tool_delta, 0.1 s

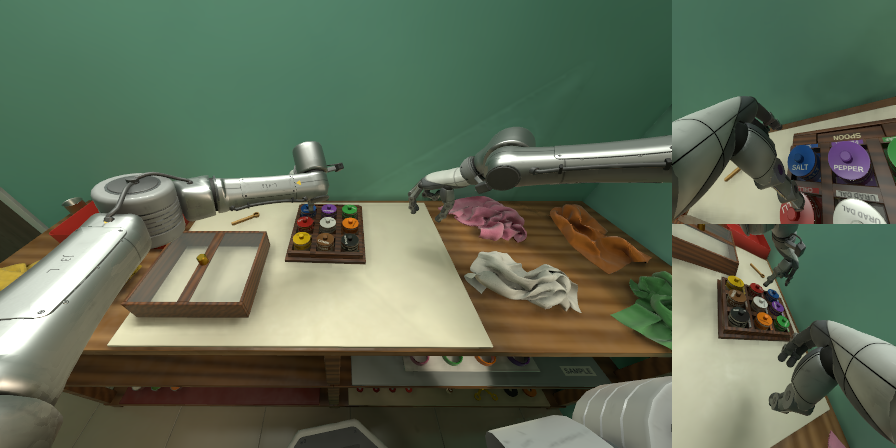R 253 396 487, 0 100 0, -75 0 66, 50, tips 13 17 134, 26 84 135, 7 84 135, -11 44 71. L -102 451 638, -2 100 6, 43 6 -90, 71, tips 9 10 133, 17 -108 136, 7 -46 83, -11 -43 71. Base. Camera 567, 0 67 74, 100 0 0

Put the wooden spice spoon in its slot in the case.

R500500500500500500501t500501500i500501500m500500500r500500499 L496499501500500500499t500497501i499500500m500499497r500500499 B500500500
